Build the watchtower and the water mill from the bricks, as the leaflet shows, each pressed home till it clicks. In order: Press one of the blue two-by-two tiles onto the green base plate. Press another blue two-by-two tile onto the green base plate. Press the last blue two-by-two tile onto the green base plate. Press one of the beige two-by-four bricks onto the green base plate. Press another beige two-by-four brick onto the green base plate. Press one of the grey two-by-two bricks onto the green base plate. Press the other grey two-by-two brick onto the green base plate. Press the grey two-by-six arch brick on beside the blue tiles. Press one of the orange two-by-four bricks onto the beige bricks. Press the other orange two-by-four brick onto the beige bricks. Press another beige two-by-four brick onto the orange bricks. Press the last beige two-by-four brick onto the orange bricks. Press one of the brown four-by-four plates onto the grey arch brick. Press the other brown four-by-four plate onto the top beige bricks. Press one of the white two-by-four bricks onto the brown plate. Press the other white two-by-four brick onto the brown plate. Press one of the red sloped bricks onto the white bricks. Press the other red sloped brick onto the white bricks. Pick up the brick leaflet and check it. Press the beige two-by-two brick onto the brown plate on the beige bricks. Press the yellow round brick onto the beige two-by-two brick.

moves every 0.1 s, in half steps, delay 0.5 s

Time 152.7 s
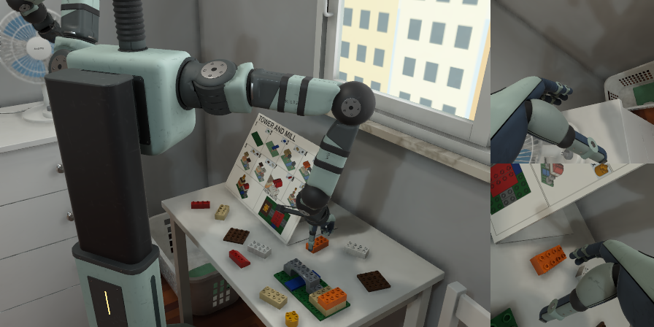C526 R548682511500600500565500576078t513494605i520584606m505585605r492534555e552573470 L359581610500600499458499409081t513510603i518411604m503410605r489410602e394500568

hold
hold
R505510488t500501500
R510522478t500507501i500497500m500497500r500500499
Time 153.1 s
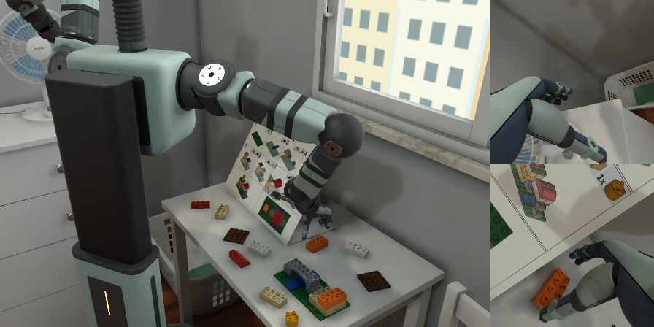C526 R548685522500600500579500561078t513494605i520584606m505585605r492534555e545586459 L359581610500600499458500409081t513510603i518411604m503410605r489410602e394501568

R507532483t500501500i500499500m500499500r499500500
R502534493t500504501i500498500m500498500r499500500
R499522498t500498500i500501500m500500499r500500501
Rm500500499
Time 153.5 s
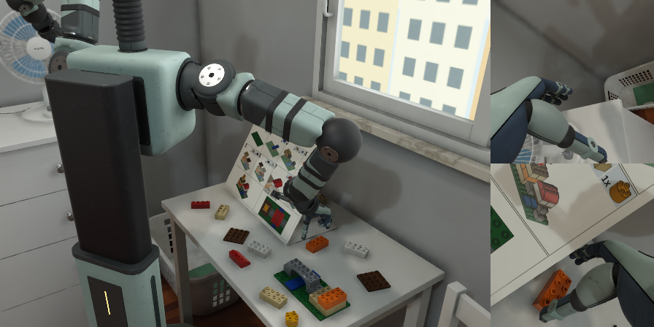C526 R548686521500600500579500561078t513494605i520584606m505585605r492534555e544586458 L359581610500600499458499409081t513510603i518411604m503410605r489410602e394501568

Rt500498499m500501500
hold
Ri500499500m500497501
R499500498t500502500i500496500m500495501
